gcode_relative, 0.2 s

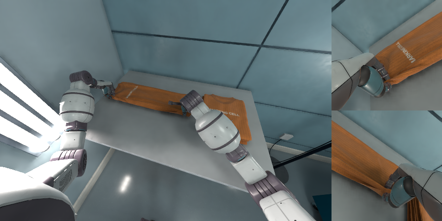R 720 46 34, 1 0 -100, 100 2 1, 1, tips 23 51 151, 30 73 154, 6 71 153. L 719 627 35, 0 1 -100, -100 -1 0, 2, tips 24 -50 151, 30 -73 154, 6 -73 153. Base. Head 17 49. Camera 206 23 623, 63 20 -75, 30 -96 0

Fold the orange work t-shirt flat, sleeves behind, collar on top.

T1 G91 G1 X3.1 Y0.1 Z5.0 A0.0 B0.0 C0.0 S0.0
T2 G91 G1 X2.8 Y-0.4 Z5.0 A0.4 B0.1 C0.0 S0.0
